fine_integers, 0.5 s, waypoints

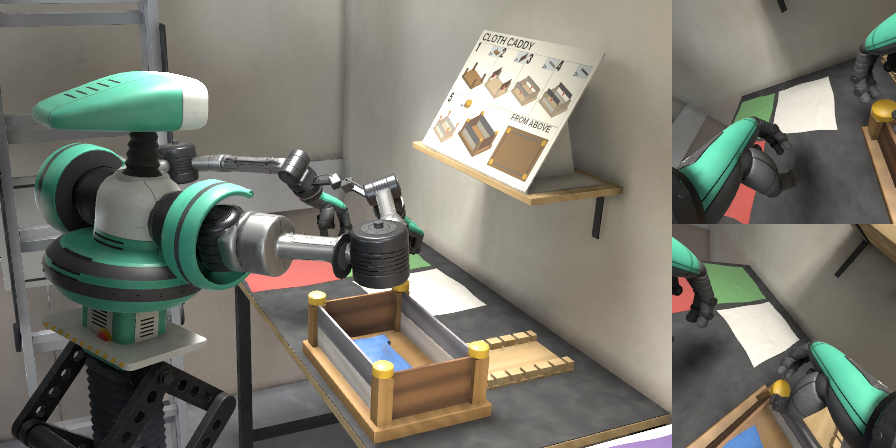R 495 -273 991, -4 11 -99, 100 -1 -4, 30, tips 15 24 124, 24 69 126, 6 69 125, -10 40 66, -22 39 60. L 496 -107 993, -4 -11 -99, -100 2 4, 31, tips 15 -24 124, 24 -70 125, 7 -70 125, -10 -40 66, -21 -39 60. Base. Camera -853 -1206 1660, 73 59 -34, 63 -77 2
49524,-27334,99139,-21573,-21331,-805,3004,1509,2415,12428,2380,6947,12564,613,6892,12490,-963,4039,6615,-2159,3920,5979,49609,-10730,99274,21307,-21645,777,3079,1550,-2396,12399,2409,-6979,12497,650,-6972,12502,-984,-4021,6629,-2110,-3879,5968,0,0,0

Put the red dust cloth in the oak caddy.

49576,-27115,99129,-21575,-21330,-835,2968,1482,2429,12453,2358,6917,12553,611,6909,12496,-962,4040,6588,-2146,3882,5894,49712,-10553,99262,21319,-21654,769,3074,1546,-2253,12399,2392,-7049,12475,648,-7114,12499,-992,-4015,6569,-2084,-3871,5973,-3,1,493
